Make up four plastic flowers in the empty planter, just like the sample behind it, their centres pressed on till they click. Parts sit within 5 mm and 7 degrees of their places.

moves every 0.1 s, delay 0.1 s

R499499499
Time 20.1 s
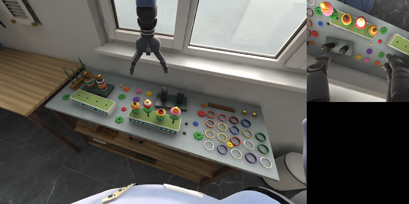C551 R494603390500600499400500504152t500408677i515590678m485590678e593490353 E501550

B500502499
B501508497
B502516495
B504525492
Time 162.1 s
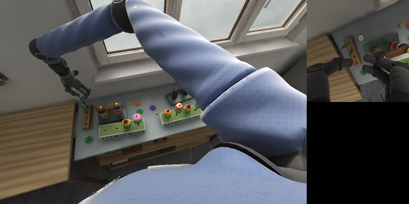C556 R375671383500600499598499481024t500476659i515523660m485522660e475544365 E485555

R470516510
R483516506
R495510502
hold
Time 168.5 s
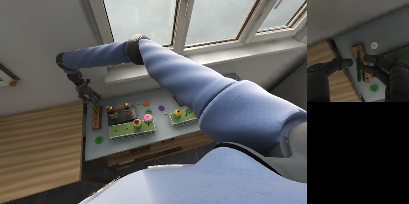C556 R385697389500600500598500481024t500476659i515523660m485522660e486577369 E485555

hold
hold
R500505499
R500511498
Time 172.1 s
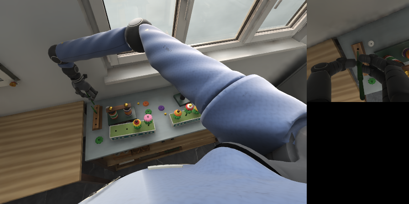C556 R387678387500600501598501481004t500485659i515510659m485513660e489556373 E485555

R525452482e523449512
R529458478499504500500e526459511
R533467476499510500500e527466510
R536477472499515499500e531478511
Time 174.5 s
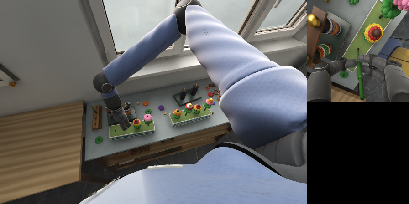C556 R450687338500600500563500423003t500485659i515509659m485513660e533554388 E485555

hold
hold
hold
hold
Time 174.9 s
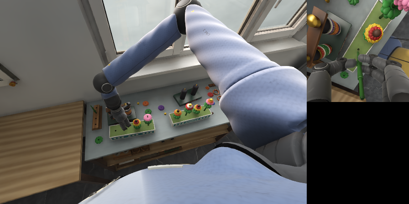C556 R450687339500600500563500423003t500485659i515509659m485513660e533554388 E485555

hold
R498499498
hold
R498499499
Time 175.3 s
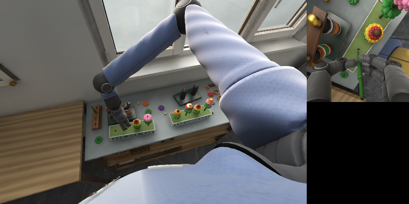C556 R450687338500600500563500423003t500485659i515509659m485513660e533554388 E485555

hold
hold
hold
hold
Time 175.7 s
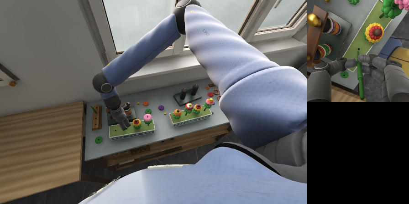C556 R450687338500600500563500423003t500485659i515509659m485513660e533554388 E485555

hold
R504502501
R509506503
R508506502
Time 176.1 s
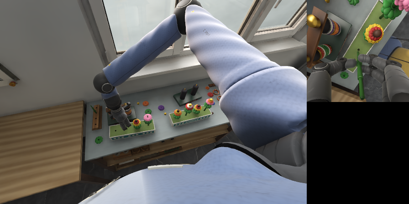C556 R452688339500600500563500423003t500485659i515509659m485513660e535555388 E485555

R503503500
R499502498
R498503498
R499503499
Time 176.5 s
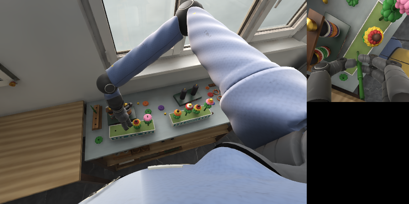C556 R452690339500600500563500423003t500485659i515509659m485513660e535556388 E485555

R499502499
R500501499i500499499m500495498
hold
hold
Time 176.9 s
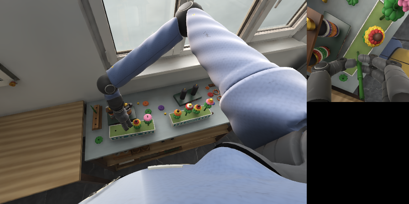C556 R453691340500600500563500423003t500485659i515509659m485513660e535557388 E485555

hold
hold
R499504499
R499508499
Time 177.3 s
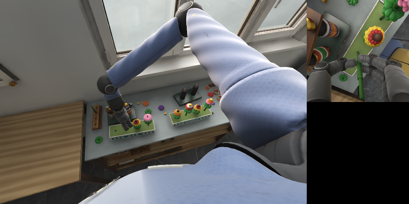C556 R452692340500600500563500423003t500485659i515509659m485513660e535557388 E485555

R499511499
R499510500
R499510500
R498508500
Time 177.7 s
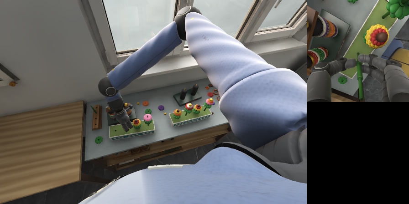C556 R452696340500600500563500423003t500485659i515509659m485513660e535561388 E485555

R498505499
hold
hold
hold
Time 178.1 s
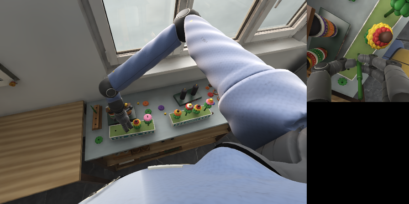C556 R452698340500600500563500423003t500485659i515509659m485513660e535562387 E485555

Rt500501500m500498499
Rt500499500m500499500
Rt500498500i500502500m500502500
Rt500497500i500503500m500503500
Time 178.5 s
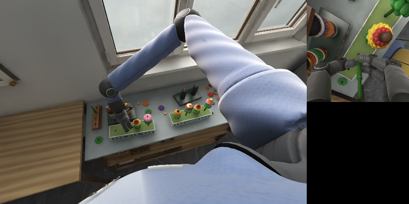C556 R452698340500600500563500423005t500484659i515509659m485513661e535562388 E485555

Rt500496499i500505500m500504499
Rt500494500i500509501m500507500
Rt500496500i500508501m500505500
Ri500506501
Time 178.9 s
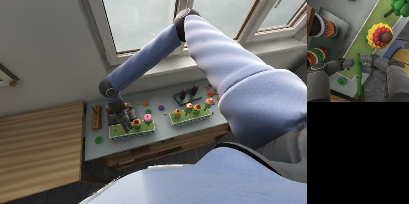C556 R452698340500600500563500423017t500478659i515517659m485520660e535562388 E485555

hold
hold
Ri500501500
hold
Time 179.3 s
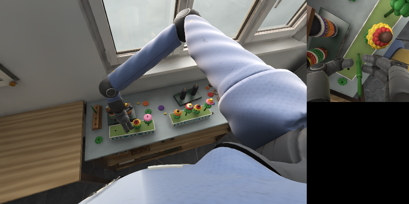C556 R452698340500600500563500423020t500478659i515520660m485520660e535562388 E485555

hold
hold
hold
hold
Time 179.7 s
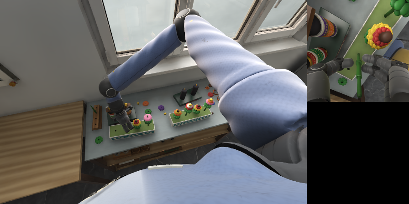C556 R452698340500600500563500423020t500478659i515520660m485520660e535562388 E485555

hold
hold
hold
hold
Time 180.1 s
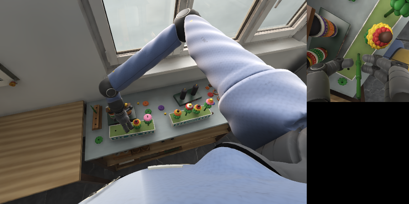C556 R452698340500600500563500423020t500478659i515520660m485520660e535562388 E485555

hold
hold
hold
hold
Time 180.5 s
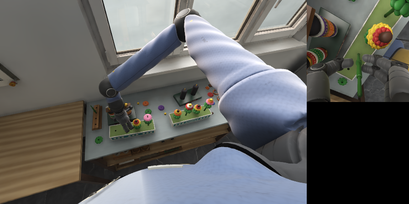C556 R452698340500600500563500423020t500478659i515520660m485520660e535562388 E485555

hold
hold
hold
hold
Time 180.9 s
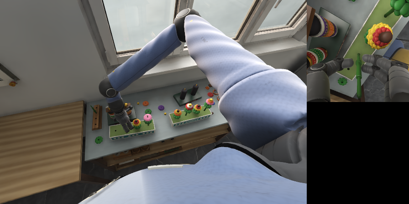C556 R452698340500600500563500423020t500478659i515520660m485520660e535562388 E485555

R500492499t500496500i500504500m500504500
R500484499t500488501i500513500m500512500e502487501
R499479499t500485503i500516503m500516503
R499476499
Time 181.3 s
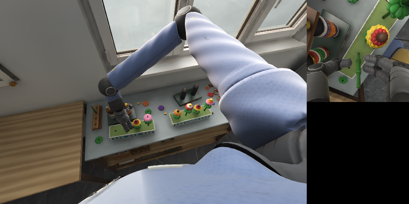C556 R452694340500600500563500422040t500468660i515530661m485530661e535558388 E485555

R500467499
R501459500i500502501
R505461505
R510470511500498499500e518473502
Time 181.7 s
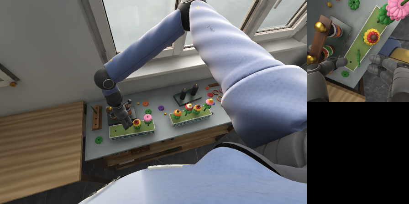C556 R453679341500600500563501423052t500462662i515536663m485537663e538548389 E485555

R518480520500495499500
R525489527500491499500
R532497534500490500500
R536498540500489500500
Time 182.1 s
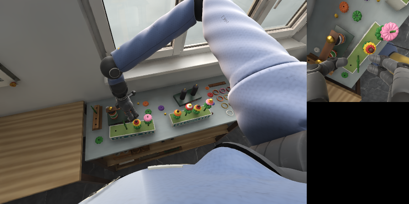C556 R463674352500600500571500430052t500462662i515537663m485537663e552541389 E485555

R538499542500489500500e553490498
R536499540500489500500
R532499535500490500500
R526501529501492499500
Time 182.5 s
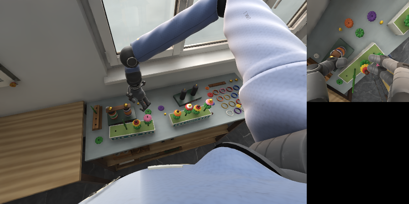C556 R478674368500600499581500442052t500462662i515537663m485537663e572538387 E485555

R521510524501493499500
R515521518501494500500
R511537512
R507548507e501532501
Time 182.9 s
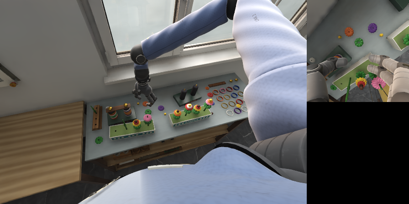C556 R486683377500600500586500449052t500462662i515537663m485537663e579543387 E485555

R503555503
R500555501
R500554499e491537500
R500550498
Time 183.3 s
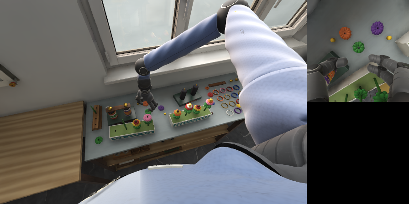C556 R487706378500600500586500449052t500462662i515537663m485537663e575557387 E485555

R499538498
R499526499
R500513499
hold
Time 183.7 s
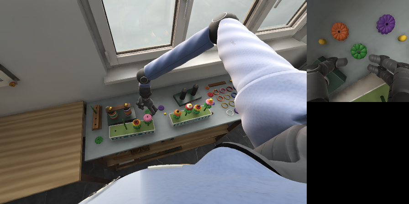C556 R487718378500600500586500449052t500462662i515537663m485537663e573565387 E485555

R499499499500500500500
hold
hold
hold
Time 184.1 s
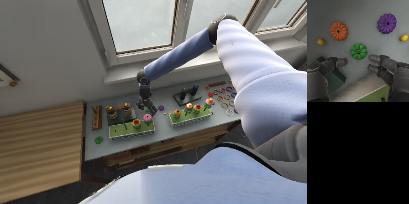C556 R487719378500600500586500449052t500462662i515537663m485537663e572566387 E485555

hold
hold
hold
hold
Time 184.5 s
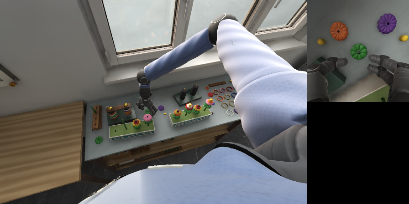C556 R487719378500600500586500449052t500462662i515537663m485537663e573566387 E485555

hold
R503506504
R505512508
R506516509
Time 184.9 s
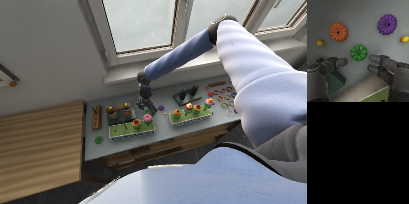C556 R488721380500600500586500449052t500462662i515537663m485537663e573568386 E485555

R504514507
R502511503
R500507500
R499503499
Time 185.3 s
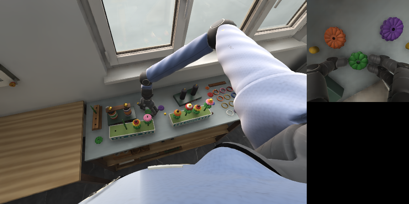C556 R489726382500600500586500449052t500462662i515536663m485537663e573571386 E485555

hold
hold
Rm500500501
Ri500501501
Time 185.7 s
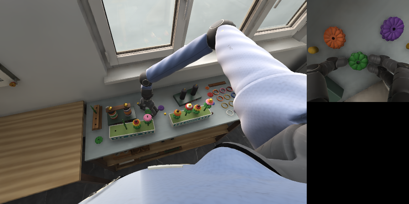C556 R489727382500600500586499449052t500462662i515536663m485537663e573571386 E485555

hold
Rt500499500
hold
Rt500504497i500496498m500496498
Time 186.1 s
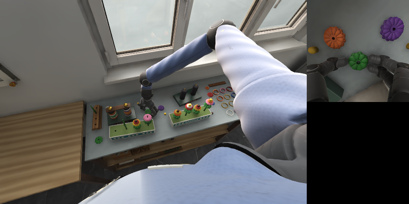C556 R489727382500600500586499449052t500462661i515537663m485537663e573571386 E485555

R499502499t500505497i500495497m500495497
hold
Rt500498501i500501500m500501500
Rt500500501i500500501m500499500
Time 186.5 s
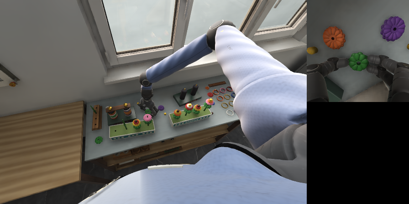C556 R489727382500600500586499449047t500464659i515534660m485534660e573571386 E485555

Rt500501501
Rt500503499i500499499m500498499
hold
hold
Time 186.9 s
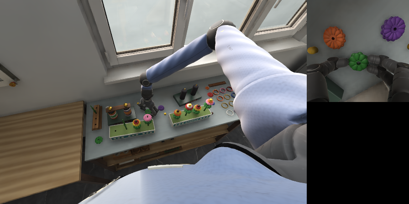C556 R489727382500600500586500449047t500465659i515534660m485534660e573571386 E485555

hold
hold
hold
R499491499
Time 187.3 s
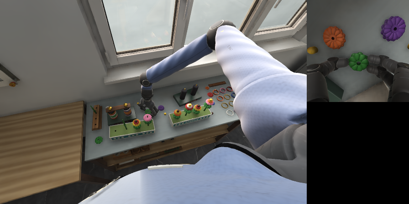C556 R489727382500600500586500449047t500465659i515534660m485534660e573571386 E485555

R500482499
R499471499e504481502
R499462498e507475502
R498452497e508469502
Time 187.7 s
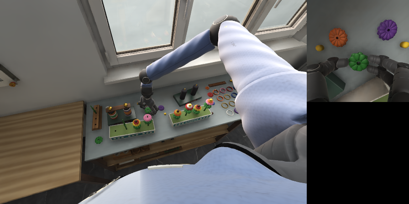C556 R489717382500600500586500449047t500465659i515534660m485534660e575564386 E485555

R497446495e508467501
R495443493e506464501
R492442490e502465501
R488444486e499468500
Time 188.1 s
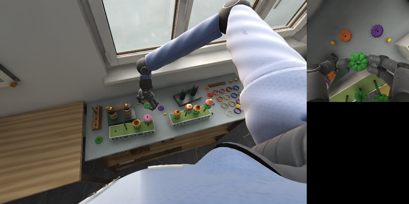C556 R487694379500600501586501449047t500465659i515534660m485534660e578549387 E485555

R484447483e492470500
R479452477499503499500e485473501
R474456471499507499500e479476502
R469468464500510499500e470486503
